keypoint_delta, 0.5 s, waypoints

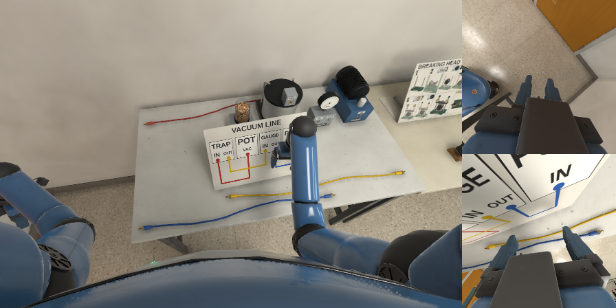R 215 729 389, 0 100 0, 100 0 3, 94. L -728 748 173, -32 87 -38, -77 0 64, 30. Base. Camera 860, 0 86 51, 100 0 0

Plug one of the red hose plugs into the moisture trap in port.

L500500500 B532495443
